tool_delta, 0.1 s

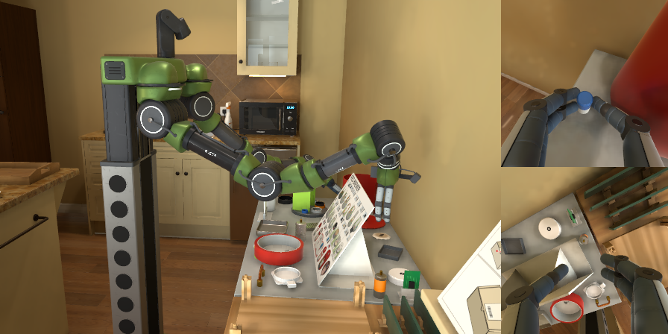R 382 396 1122, 1 100 0, -43 1 -90, 46, tips 0 -32 145, 12 31 146, -12 31 146. L 468 614 2045, 74 65 19, 24 0 -97, 15, tips 0 17 145, 12 -15 147, -12 -15 147. Base. Camera 656, 0 23 97, 100 -1 0

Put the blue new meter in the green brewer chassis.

R500500502500500500501t500500500i500500500m500500500 L501500499500500500485t500488496i500508496m500510497 B500500500
